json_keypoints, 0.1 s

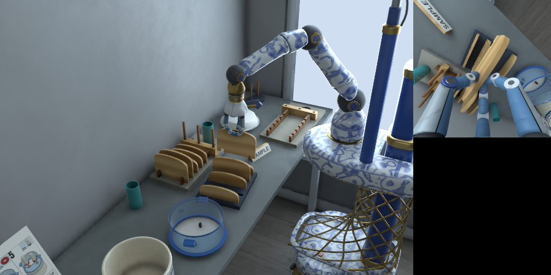R 417 352 254, 0 1 -100, -10 100 1, 5, tips 0 -13 147, 5 7 144, -6 7 144. Base. Camera -246 1604 1133, 46 -71 -54, -86 -51 -5
{"arm": {"points": [416.6, 350.1, 374.4, 418.1, 339.2, 254.2, 415.7, 363.9, 254.5], "thumb": [0.0, -13.3, 146.7], "index": [5.2, 7.0, 143.8], "middle": [-6.1, 6.9, 143.6]}, "base": [0.0, 0.0, 0.000]}

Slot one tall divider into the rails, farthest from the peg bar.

{"arm": {"points": [411.3, 295.4, 365.2, 411.9, 283.6, 245.2, 409.9, 308.4, 245.3], "thumb": [0.0, 7.6, 134.8], "index": [-11.4, -6.5, 129.9], "middle": [9.7, -5.5, 130.7]}, "base": [-0.1, 0.0, 0.000]}
